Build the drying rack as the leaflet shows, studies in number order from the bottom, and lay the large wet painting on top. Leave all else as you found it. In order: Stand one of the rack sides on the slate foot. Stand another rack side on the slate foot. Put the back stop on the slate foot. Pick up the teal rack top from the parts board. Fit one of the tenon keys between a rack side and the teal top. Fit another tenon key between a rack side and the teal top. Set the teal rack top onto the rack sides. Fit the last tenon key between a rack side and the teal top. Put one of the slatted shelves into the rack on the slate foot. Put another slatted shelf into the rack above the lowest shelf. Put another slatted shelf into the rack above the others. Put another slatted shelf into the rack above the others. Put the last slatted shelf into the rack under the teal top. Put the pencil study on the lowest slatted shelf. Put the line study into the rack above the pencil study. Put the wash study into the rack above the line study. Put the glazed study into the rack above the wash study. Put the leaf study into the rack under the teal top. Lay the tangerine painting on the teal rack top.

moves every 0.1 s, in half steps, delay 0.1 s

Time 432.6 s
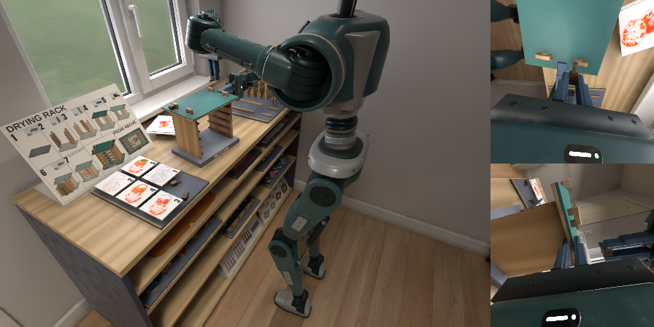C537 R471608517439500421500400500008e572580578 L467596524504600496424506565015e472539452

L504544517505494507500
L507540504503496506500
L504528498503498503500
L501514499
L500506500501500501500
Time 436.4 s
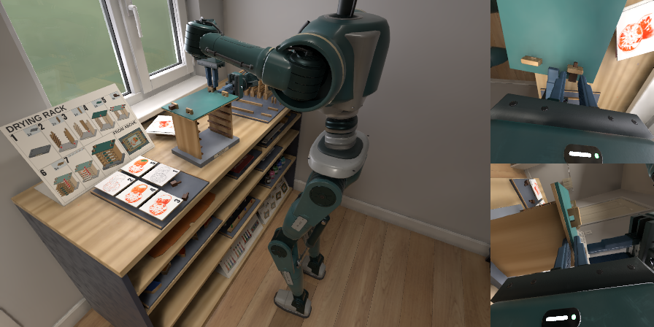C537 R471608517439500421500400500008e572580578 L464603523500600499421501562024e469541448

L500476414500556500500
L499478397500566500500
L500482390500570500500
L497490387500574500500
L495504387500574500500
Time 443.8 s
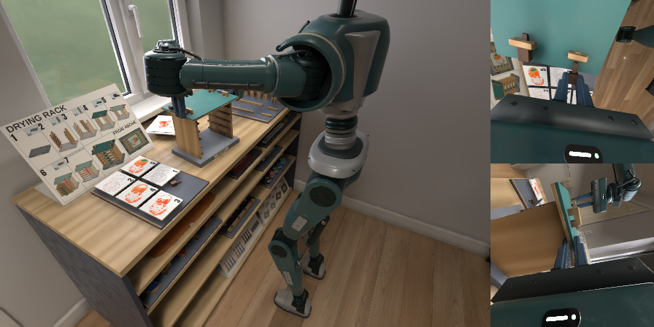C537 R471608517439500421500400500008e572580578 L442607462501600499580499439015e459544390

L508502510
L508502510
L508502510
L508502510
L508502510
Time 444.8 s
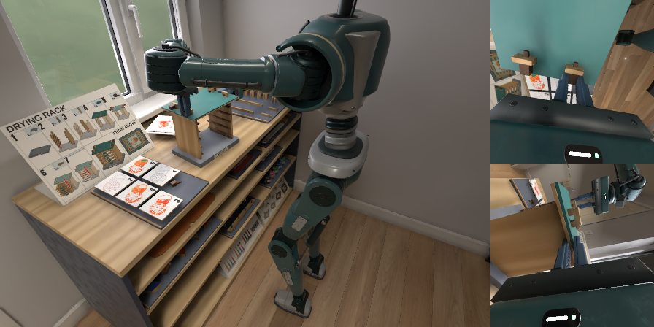C537 R471608517439500421500400500008e572580578 L445607467500600500579500439015e458544393

hold
hold
L500500500500500500500
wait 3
L500500500500500500510
L500500500500500500509
hold
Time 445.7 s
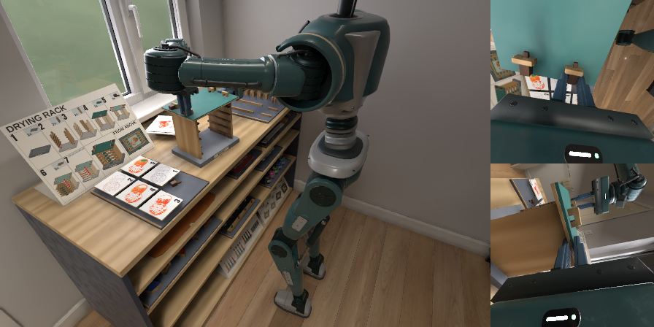C537 R471608517439500421500400500008e572580578 L445607467500600500579500439023e458544394

hold
L500498500
L500490500501500499500
L497482494501502499500
L488476481503504497500
L478482464503508497500
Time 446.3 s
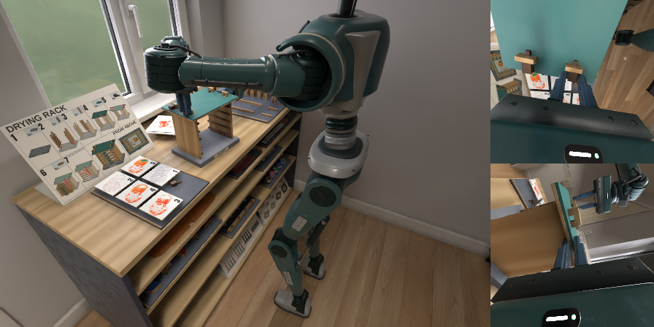C537 R471608517439500421500400500008e572580578 L445605467500600500579500438024e458544393

L469500448504512498500
L466528439504514498500
L467558438503514500500
L473580440500514500500
L480596444499512501500
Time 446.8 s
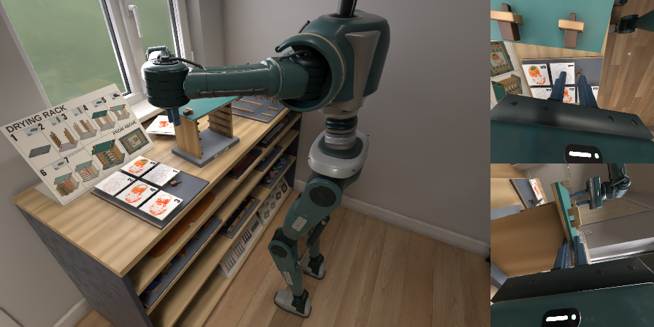C537 R471608517439500421500400500008e572580578 L437611452502600503571501430024e461547381

L485602446497510503500e510530474
L489600447497510503500
L492594449497508503500
L494586454497506503500
L495572461499506501500
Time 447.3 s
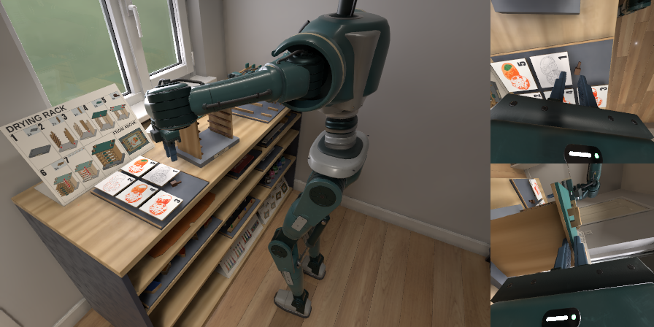C537 R471608517439500421500400500008e572580578 L434637437501600501564500423024e464556374

L497556470
L498538479499504501500
L498524485
L500514492
L500506497
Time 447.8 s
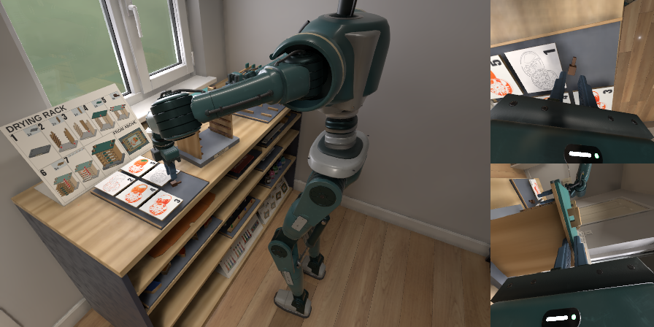C537 R471608517439500421500400500008e572580578 L433649431500600500561500421024e465561372

hold
hold
L500506500
L499514501
L500524500
L500532500499498499500
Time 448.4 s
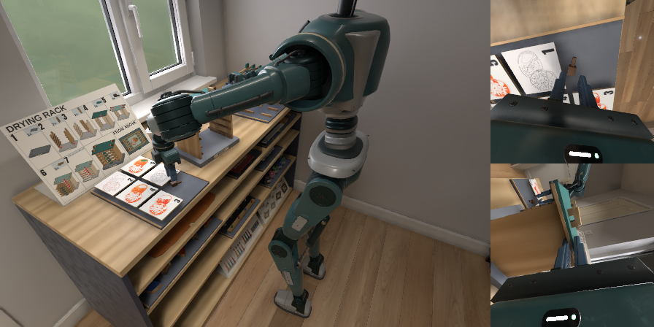C537 R471608517439500421500400500008e572580578 L433651431500600500562500421024e465562372

L499532499
L500530500
L500522500
L500512500
L500508500
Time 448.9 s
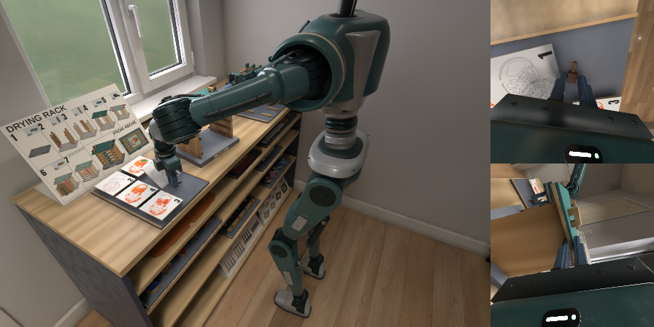C537 R471608517439500421500400500008e572580578 L433658430500600499562499422023e464565375

hold
hold
L500508500500500500477
hold
hold
hold
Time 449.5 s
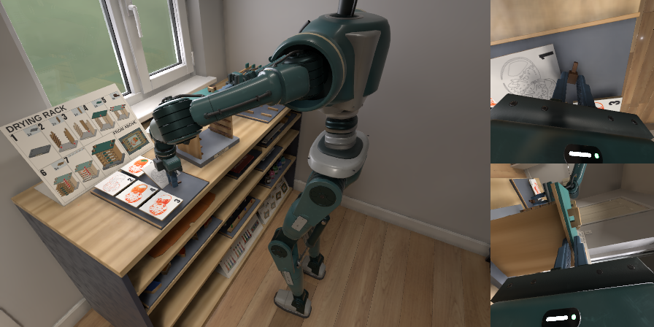C537 R471608517438500421500400500008e572580578 L433658431499600500562500422019e464565375

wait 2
L503504497
L503498497
L504482498500496497500e499488499
L506460505500488500500e501476490
L513438515500474500500
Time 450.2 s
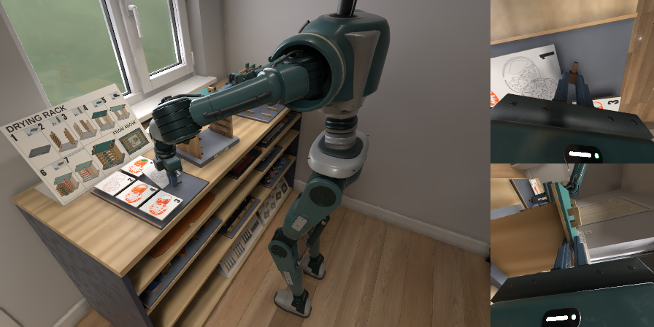C537 R471608517439500421500400500008e572580578 L433657430500600499563499422015e464564374

L522422520500460500500
L528408528501448499500
L534402534501438499500
L537398536500430500500
L537398536500428500500
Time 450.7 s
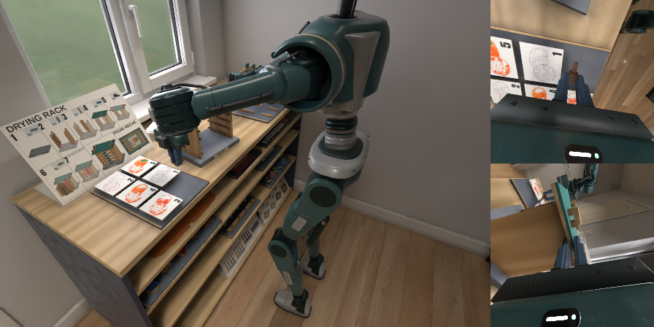C537 R471608517439500421500400499008e572580578 L439636437500600500588500453015e466557371

L537398536501428501500e497464506
L537400536501430501500e494462516
L537404542500430500500e490462523
L539416549501428499500e486466536
L544432559499426499500e481464553
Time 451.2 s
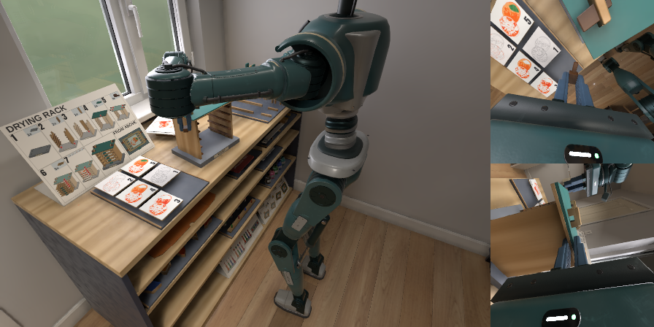C537 R471608517439500421500400500008e572580578 L449608447498600501599502517015e464547373

L549448571499426499500
L552466585499424499500
L553480594499422499500
L556486599500422497500
L556488599500424497500
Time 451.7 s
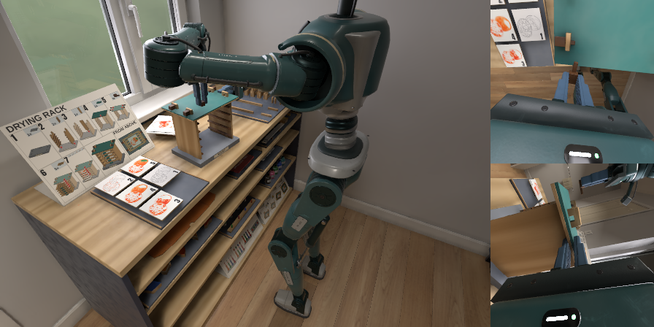C537 R471608517439500421500400500008e572580578 L462596467498600498565502576015e459539394

L556488599500424497500e504474606
L556488599501422499500
L556488599501422499500
L556488599501424499500
L548496593501424499500
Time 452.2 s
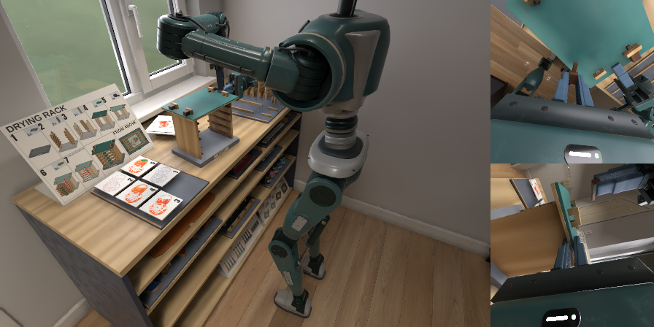C537 R471608517439500421500400500008e572580578 L476593492501600498506502600015e460533422

L538508583503426500500
L523524567501430501500
L509540546500436503500
L497548530500448503500
L491546516500460503500
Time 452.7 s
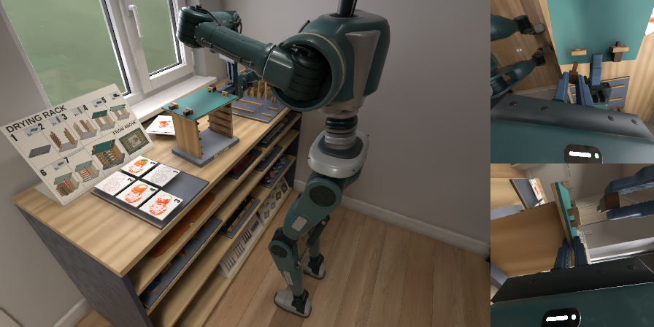C537 R471608517439500421500400500008e572580578 L486596515502600500438501578015e468533442

L490536508500470503500
L493524505500480500500
L497514503500490500500
L499506501
hold
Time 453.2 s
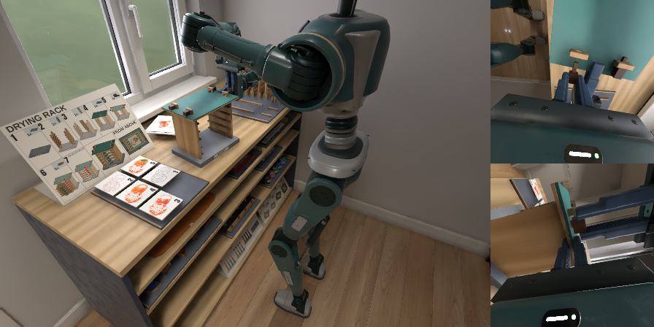C537 R471608517439500421500400500008e572580578 L484605517500600500420500560015e468536445

hold
L499500499
L497502497
L496504496499500501500
L495506493
L495504493
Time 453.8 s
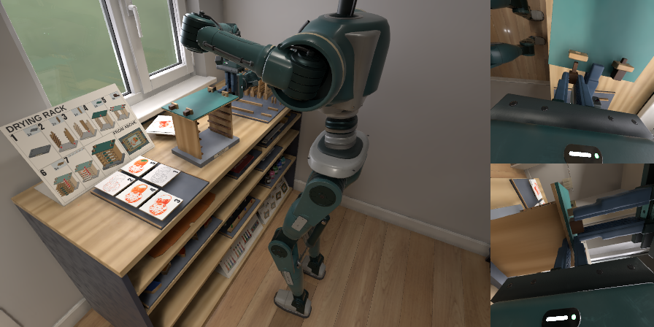C537 R471608517439500421500400500008e572580578 L484605517500600500420500560015e468536445

L494502492
L492500490
L492500490
L492500490
L492500490
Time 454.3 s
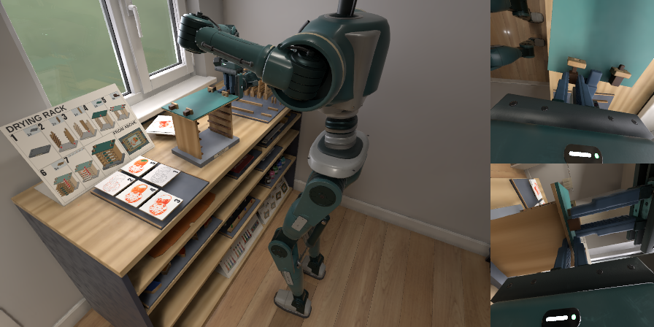C537 R471608517439500421500400500008e572580578 L482606515499600499420500560015e467536443

L492500490
L494500492
L494500492
L495500493
hold
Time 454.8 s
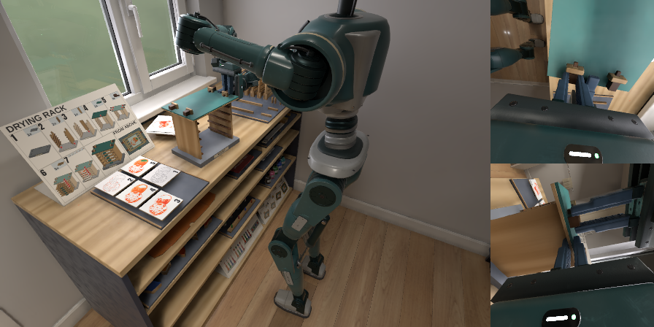C537 R471608517439500421500400500008e572580578 L480606512500600499420500560015e466536441

L499500499
L499500499
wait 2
R501502501501500499538 L499500499499500501510
L499500499499500501509
L500500500500500500500
